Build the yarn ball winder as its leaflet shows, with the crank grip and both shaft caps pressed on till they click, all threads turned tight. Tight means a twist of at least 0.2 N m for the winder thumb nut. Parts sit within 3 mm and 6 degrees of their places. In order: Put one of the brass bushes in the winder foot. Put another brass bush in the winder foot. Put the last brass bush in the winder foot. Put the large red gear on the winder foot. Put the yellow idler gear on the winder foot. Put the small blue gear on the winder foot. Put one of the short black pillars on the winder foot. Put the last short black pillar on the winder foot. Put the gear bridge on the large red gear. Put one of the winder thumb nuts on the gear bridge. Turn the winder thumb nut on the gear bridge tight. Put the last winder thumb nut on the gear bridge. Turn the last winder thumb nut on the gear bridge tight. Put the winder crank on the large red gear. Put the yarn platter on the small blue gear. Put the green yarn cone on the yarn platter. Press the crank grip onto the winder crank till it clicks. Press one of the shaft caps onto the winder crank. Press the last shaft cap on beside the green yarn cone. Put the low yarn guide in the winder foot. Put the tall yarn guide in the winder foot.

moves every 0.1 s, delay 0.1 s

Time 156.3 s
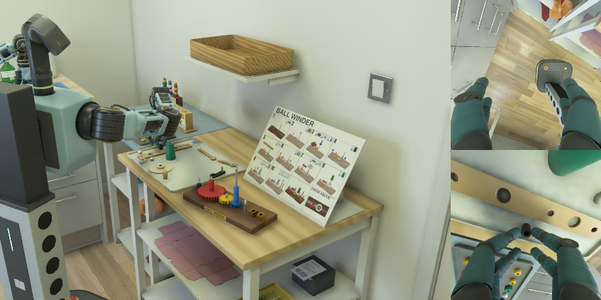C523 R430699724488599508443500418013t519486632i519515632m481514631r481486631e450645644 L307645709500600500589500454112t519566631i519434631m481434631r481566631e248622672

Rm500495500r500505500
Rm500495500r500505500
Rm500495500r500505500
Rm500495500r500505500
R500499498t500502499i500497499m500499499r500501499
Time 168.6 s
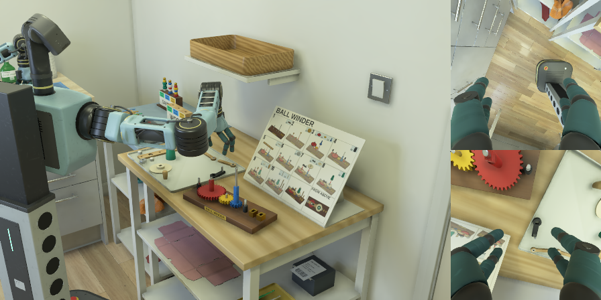C523 R493671646508599512413501549070t519460624i519546631m481544630r481453631e479628565 L307644709500600500589500454112t519566631i519434631m481434631r481566631e248622673

R434503559501457501500t500507493i500495492m500495491r500505495
R436502561501456500500t500508494i500495491m500495492r500506491
R438502563501456500500t500506495i500495492m500494494r500505491
R440504565500456500500t500504496i500494492m500493494r500505491
R442507567500456500500t500503497i500493493m500493494r500506493
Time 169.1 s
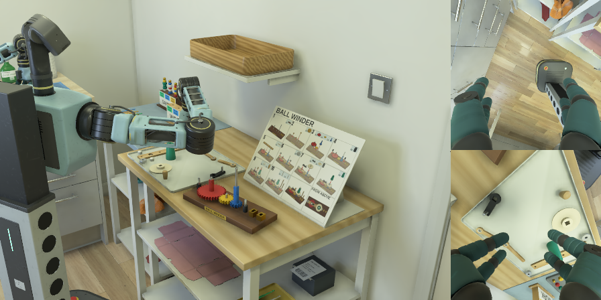C523 R468672669499599514400500495052t519471613i519539622m481535618r481461624e483635589 L307644709500600500589500454112t519566631i519434631m481434631r481566631e248622673

R446512569500460500500t500503497i500493494m500495495r500506494
R449519570501466500500t500503498i500493495m500496496r500507494
R454527570501477500500t500504499i500495496m500497497r500506495
R459535568501487500500t500504499i500496496m500497497r500505495
R465542561t500505500i500497497m500497498
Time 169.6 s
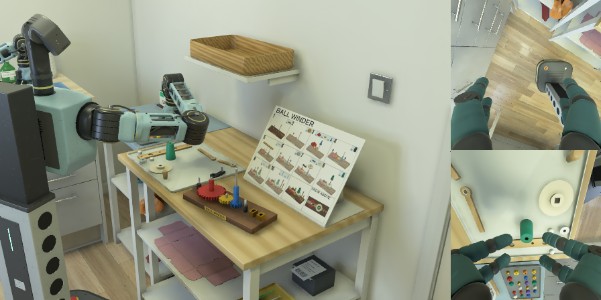C523 R448677695492599511415499447037t519476609i519529613m481527611r481470614e475640619 L307645709500600500589500454112t519566631i519434631m481434631r481566631e248622673

R471546553t500505500i500498497m500497498r500503497
R479546540502500500500t500505500i500497498m500496499r500503498
R486544529t500505500i500497499m500496500r500503498
R493537517t500505500i500496499m500495500r500503498
R497528509t500505500i500496499m500495500r500503499
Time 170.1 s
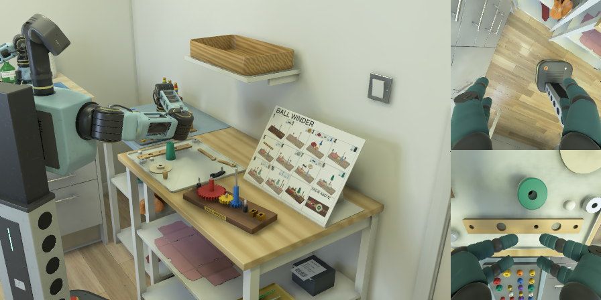C523 R436693715491599510418499443025t519483609i519525610m481522609r481475610e461645636 L307645709500600500589500454112t519566631i519434631m481434631r481566631e248622672

R501518503t500505500i500494500m500495500r500504500
Rt500505500i500495500m500495500r500505500
Rt500505500i500495500m500495500r500505500
R501501499t500505500i500495500m500495500r500505500
Rt500505500i500495500m500495500r500505500
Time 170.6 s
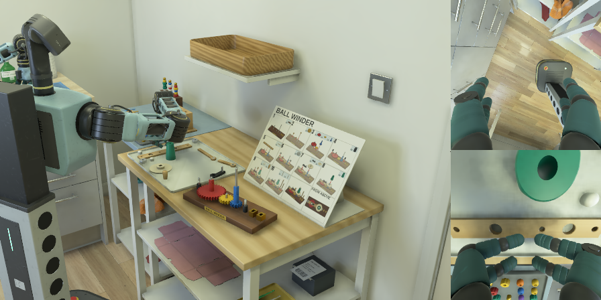C523 R435701718492599511418499443010t519491609i519518609m481515609r481480609e458647637 L307645709500600500589500454112t519566631i519434631m481434631r481566631e248622672

Ri500495500m500495500r500505500
Ri500495500m500495500r500505500
Ri500495500m500495500r500505500
R501499498i500495500m500495500r500505500
Ri500495500m500496500r500505500
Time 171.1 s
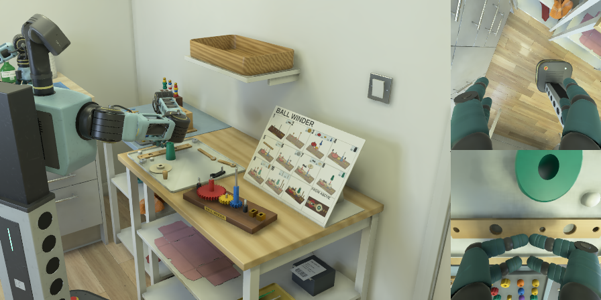C523 R435701718492599511418499443000t519496609i519511609m481508609r481487609e458647637 L307645709500600500589500454112t519566631i519434631m481434631r481566631e248622672

Ri500495500r500505500
Ri500495499r500505500
Rt500501499i500498498m500498499r500501499
Rt500502498i500497497m500497498r500502498
hold
Rm500497498
R501502499r500502498
R500507499t500502499
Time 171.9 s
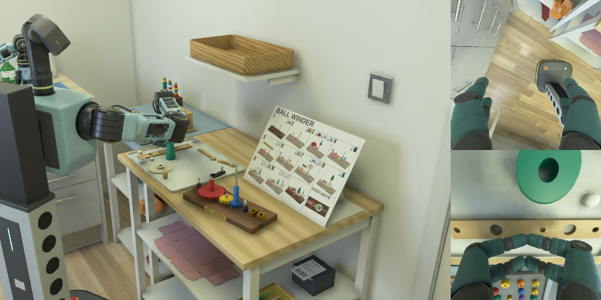C523 R436701717492599511418500443000t519495609i519508610m481505609r481492609e458647637 L307645709500600500589500454112t519566631i519434631m481434631r481566631e248622672

R500511499
R500512499t500501499i500498498
R500510498
hold
hold
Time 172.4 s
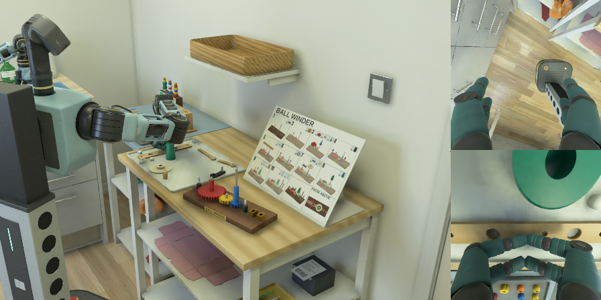C523 R436704718492599511418499443000t519495609i519508610m481505609r481492609e458649637 L307645709500600500589500454112t519566631i519434631m481434631r481566631e248622672

hold
R504501499t500502498i500497497m500497497r500503497
R507502500i500497498r500503498
R511501500i500496498r500504498
R513501500t500503499i500496498m500496498r500504498
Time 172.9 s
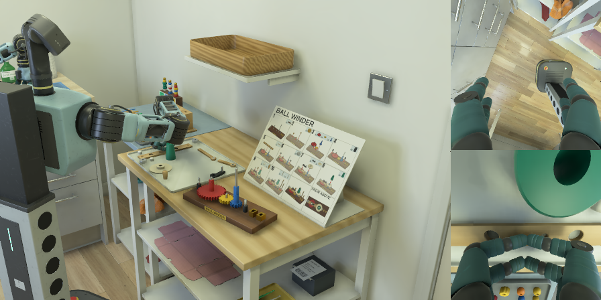C523 R436705717492599511418499443000t519496608i519508608m481504609r481492609e458649637 L307645709500600500589500454112t519566631i519434631m481434631r481566631e248622672

R514501500i500495498m500495497r500505497
R514501500t500504498i500494497
R512499500m500494496r500506496
R510498500
R507498499i500493496
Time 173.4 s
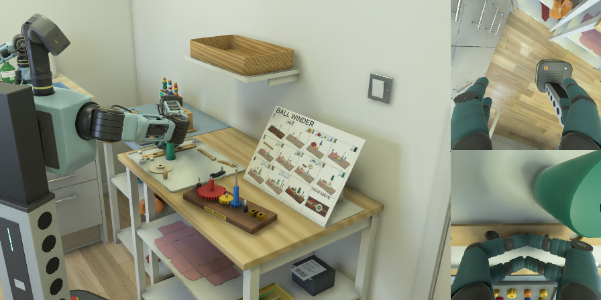C523 R441705718492599511418499443000t519496608i519507608m481504609r481492609e458648636 L307645709500600500589500454112t519566631i519434631m481434631r481566631e248622673

R504498499
hold
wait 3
Rt500502498i500495496m500496496r500504496
Rt500495500i500502499m500504499r500498499
Rt500486500i500511500m500514500r500490500
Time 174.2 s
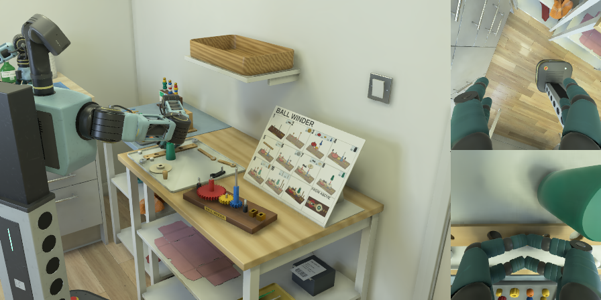C523 R443704718492599511418500443000t519495609i519507609m481504608r481492608e459648636 L307645709500600500589500454112t519566631i519434631m481434631r481566631e248622672

Rt500484501i500514501m500516501r500487501
Rt500489501i500511501
Rt500495500r500494500
Rt500499500i500502500m500502500r500498500
R500499499
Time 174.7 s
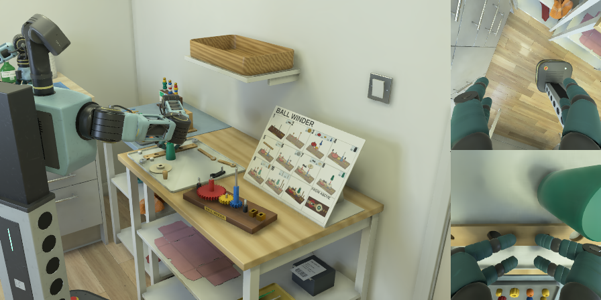C523 R442704718492599511418500443024t519480609i519520609m481519609r481480609e459648636 L307645709500600500589500454112t519566631i519434631m481434631r481566631e248622672

R500496499
R500491499
R500487498
R500486498
R500488498
hold
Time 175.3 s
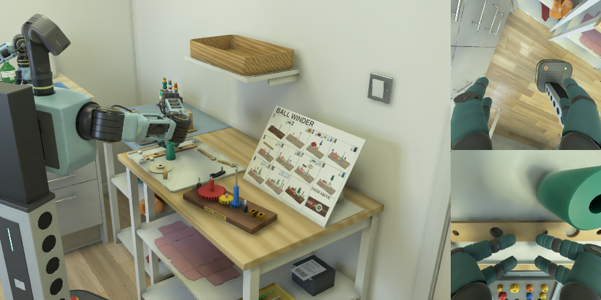C523 R442702718492599512418500443024t519480609i519520609m481520609r481480609e459647636 L307645709500600500589500454112t519566631i519434631m481434631r481566631e248622672

R501496499500500499500
hold
hold
hold
R498493498500494500500t500495501i500505501m500506501r500495501
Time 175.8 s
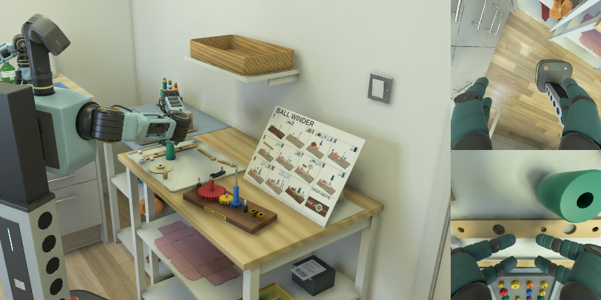C523 R442700718492599511418500443024t519480609i519520609m481520609r481480609e459646636 L307645709500600500589500454112t519566631i519434631m481434631r481566631e248622672

R495485498499486500500t500494501i500506501r500494501
R492473499498474499500r500495501
R490463499498463497500
R493456500497454496500
R501455501497449496500
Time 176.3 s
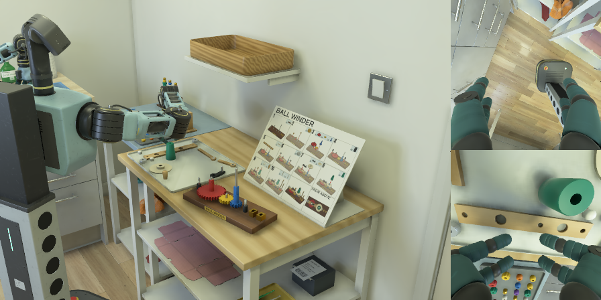C523 R441694718491599508431500428035t519474610i519526610m481525610r481474610e459643638 L307645709500600500589500454112t519566631i519434631m481434631r481566631e248622672

R515466504497447496500
R528482506498446496500
R534503506499446495500
R532521503500447495500
R522533498501450495500
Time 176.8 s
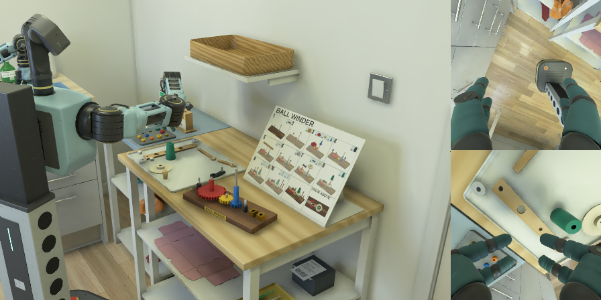C523 R447684720494600500499499400035t519474610i519526610m481526610r481474610e453634644 L307645709500600500589500454112t519566631i519434631m481434631r481566631e248622672

R512540494501453496500
R504540491502460496500
R498537491502468497500
R496530492501480498500
R495523494501489499500
